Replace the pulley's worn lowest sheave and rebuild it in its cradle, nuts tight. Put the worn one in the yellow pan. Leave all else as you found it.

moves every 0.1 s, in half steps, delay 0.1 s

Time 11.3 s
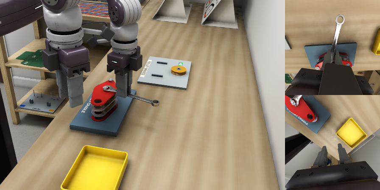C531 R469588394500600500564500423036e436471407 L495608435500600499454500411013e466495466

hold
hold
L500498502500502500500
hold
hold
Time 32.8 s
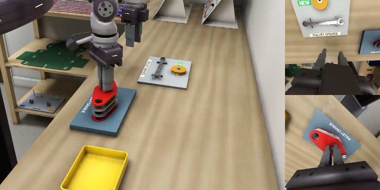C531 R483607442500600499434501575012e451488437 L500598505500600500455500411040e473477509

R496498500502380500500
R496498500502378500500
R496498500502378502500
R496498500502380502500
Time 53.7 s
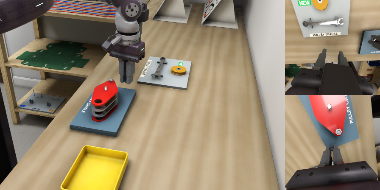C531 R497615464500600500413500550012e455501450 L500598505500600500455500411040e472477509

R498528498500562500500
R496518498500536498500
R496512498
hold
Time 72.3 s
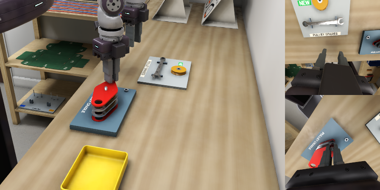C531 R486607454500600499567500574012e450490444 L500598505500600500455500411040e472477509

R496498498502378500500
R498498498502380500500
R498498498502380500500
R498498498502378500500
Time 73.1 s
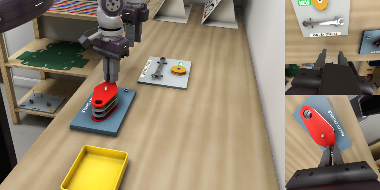C531 R486607454500600500413500548012e450490444 L500598505500600500455500411040e472477509

R498498498502380500500
R498498498502378500500
R496498498500378500500
R496498498500380500500
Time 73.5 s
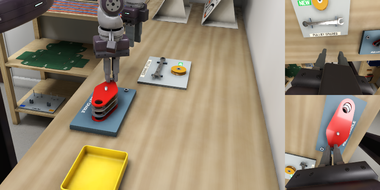C531 R486607454500600501408500461012e450490444 L500598505500600500455500411040e472477509

R498498498500378500500
R498498498500378500500
R498498498500386500500
R498498498500428500500
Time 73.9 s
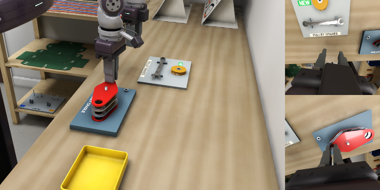C531 R486607454500600500472500404012e450490444 L500598505500600500455500411040e472477509

R498498498500474500500
hold
hold
R498498500500506500510
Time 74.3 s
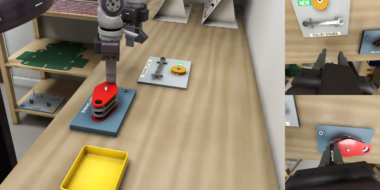C531 R486607454500600501504501400012e450490444 L500598505500600500455500411040e472477509

R498498500500514502500
R496498498498534502500
R496498498498558500500
R498498500498586498500
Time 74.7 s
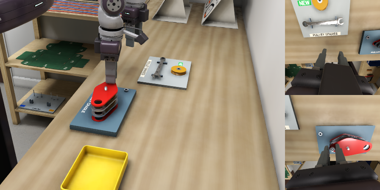C531 R486607454499600500491500400022e450490444 L500598505500600500455500411040e472477509

R498498500500610500500
R496498500500620500500
R498498500498620500500
R498498500498622500500
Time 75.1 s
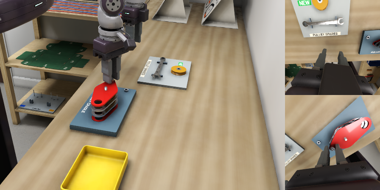C531 R486607454500600501426500432022e450490444 L500598505500600500455500411040e472477509

R498498498498622500500
R496498498500622500500
R496500500500624500500
R498500500498622500500
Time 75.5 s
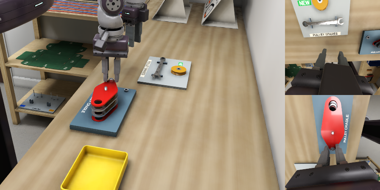C531 R486607454500600500401500515022e450490444 L500598505500600500455500411040e472477509

R498498500498620500500
R498498500500620500500
R498498498500622500500
R496498498498622500500
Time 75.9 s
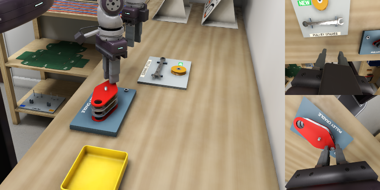C531 R486607454500600500451500587022e450490444 L500598505500600500455500411040e472477509

R496498500498620500500
R498498500500622500500
R498498500500622500500
R498498498498620500500
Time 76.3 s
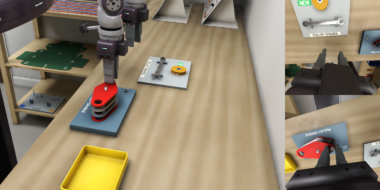C531 R486607454500600500538500593022e450490444 L500598505500600500455500411040e472477509

R498498498498622500500
R498498500498622498500
R496498500498622498500
R496498500500620500500
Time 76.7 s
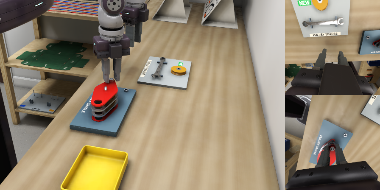C531 R486607454500600499596501528022e450490444 L500598505500600500455500411040e472477509

R498500500500614500500
R498500500500572500500
R498498498
R498498498500504498500
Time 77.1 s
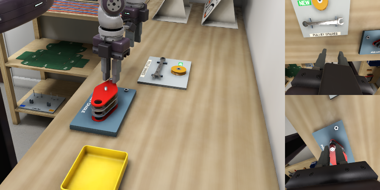C531 R486607454499600500589501455022e450490444 L500598505500600500455500411040e472477509

hold
hold
R496498500500494500478
R498498500500486500500
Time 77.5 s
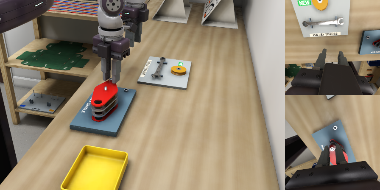C531 R486607454500600500589500453022e450490444 L500598505500600500455500411040e472477509

R498498500500464500500
R498498500500442500500
R498498500500412500500
R498498500500390500500
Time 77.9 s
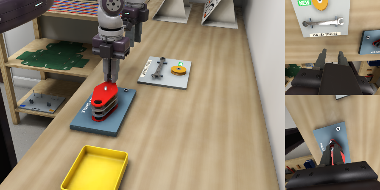C531 R486607454500600500597500477012e450490444 L500598505500600500455500411040e472477509

R498498500502382500500
R498498500502378500500
R498498498502380500500
R498498498502378500500
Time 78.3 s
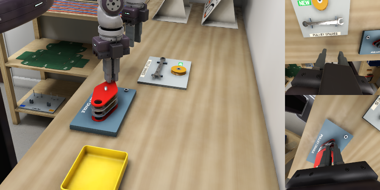C531 R486607454500600499582500558012e450490444 L500598505500600500455500411040e472477509

R498498500502378500500
R496498500502378500500
R496498500502380500500
R498498498502380500500
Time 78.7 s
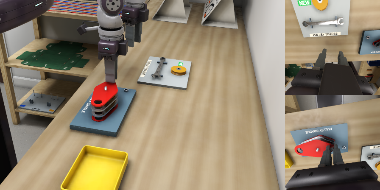C531 R486607454501600500505500600012e449490444 L500598505500600500455500411040e472477509

R498498498502378500500
R496498500502378500500
R496498500502378500500
R496498500502378500500
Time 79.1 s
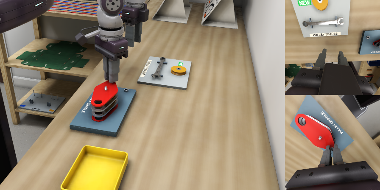C531 R486607454501600500426500567012e449490444 L500598505500600500455500411040e472477509

R498498498502378500500
R498498498500376500500
R496498500500380500500
R496498500502380500500
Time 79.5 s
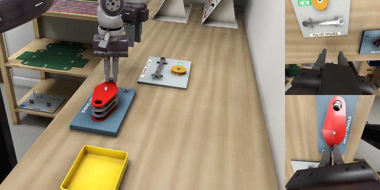C531 R486606454500600500402500483012e449490444 L500598505500600500455500411040e472477509

R498498498502378502500
R498498498500378500500
R498498498500378500500
R498498498500386500500
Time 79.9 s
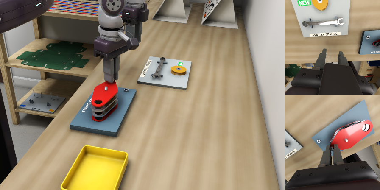C531 R486606454500600500451500413012e449490444 L500598505500600500455500411040e472477509

R498498498502428500500
R498498500500472500500
hold
hold
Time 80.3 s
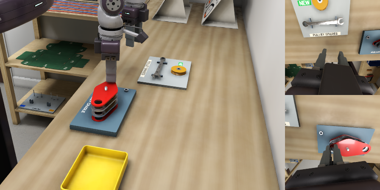C531 R486606454500600500504500400012e450490444 L500598505500600500455500411040e472477509

R498498498500506500510
R498498498500516500500
R496498500500536500500
R496498500500558500500
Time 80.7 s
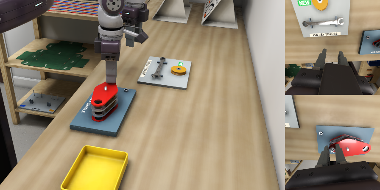C531 R486606454500600500499500400022e450490444 L500598505500600500455500411040e472477509

R496498500500584500500
R498498500500604500500
R498498498498616500500
R498498498498618500500
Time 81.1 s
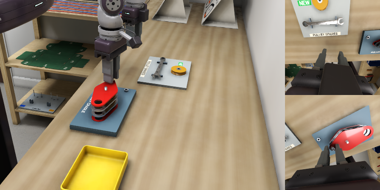C531 R486606454500600501445500417022e449490444 L500598505500600500455500411040e472477509

R496498500498618500500
R498498500498618500500
R498500500500618500500
R498500500500618500500
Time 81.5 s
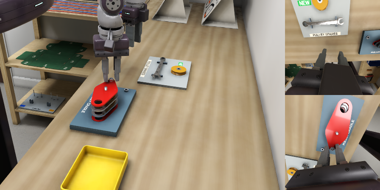C531 R486606454500600500401500488022e449490444 L500598505500600500455500411040e472477509

R496498498498618500500
R496498498498616500500
R498498500500616500500
R498498500500616500500
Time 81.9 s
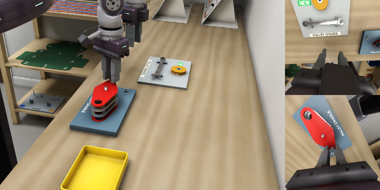C531 R486606454500600500427500569022e449490444 L500598505500600500455500411040e472477509

R498498498498616500500
R496498498498618500500
R498498500500616500500
R498498500500616500500
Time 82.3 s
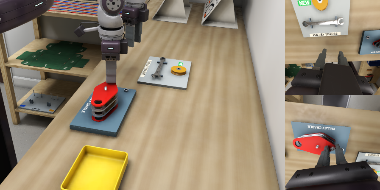C531 R486606454500600499505501600022e449490444 L500598505500600500455500411040e472477509

R498498500498618500500
R498498500498608498500
R498498500500568498500
R496498498500526500500
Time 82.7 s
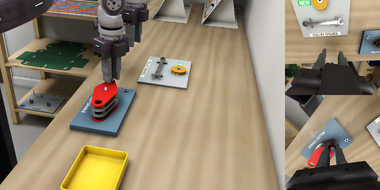C531 R486606454500600499578500563022e449490444 L500598505500600500455500411040e472477509

hold
R498500500
R498500500500498500478
R498498500500494500500
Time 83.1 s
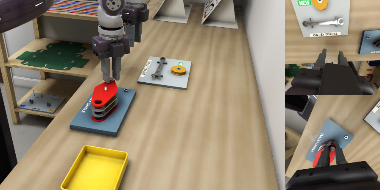C531 R486606454500600499585501553022e449490444 L500598505500600500455500411040e472477509

R498498500500486498500
R498498500502464498500
R498498500502442500500
R498498498500420500500
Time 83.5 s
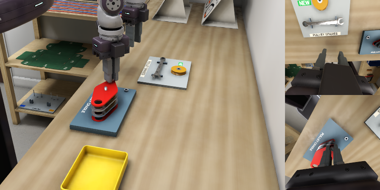C531 R486606454500600500577500564012e449490444 L500598505500600500455500411040e472477509

R498498500500400500500
R498498500502392500500
R498498500502392500500
R498498498502392500500
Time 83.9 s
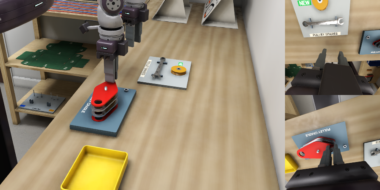C531 R486606454500600500519500598012e449490444 L500598505500600500455500411040e472477509

R498498500502392500500
R498498500502392500500
R498498500502392500500
R500498500502394500500
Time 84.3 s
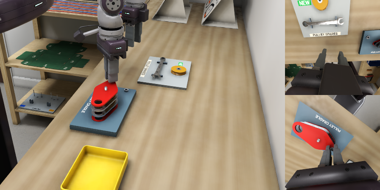C531 R486606454500600500442500582012e449490444 L500598505500600500455500411040e472477509

R500498500502392500500
R498498500502392500500
R498498500502390498500
R498498500502392500500
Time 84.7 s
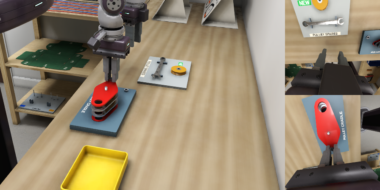C531 R486606454500600500401500516012e450490444 L500598505500600500455500411040e472477509

R500498500502392500500
R500500500502392500500
R500498500502398498500
R500498500500436498500
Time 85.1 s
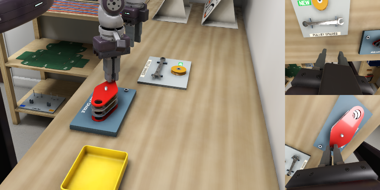C531 R486606454499600500420500441012e450490444 L500598505500600500455500411040e472477509

R500498498500476498500
hold
hold
R498494500 Le491504505
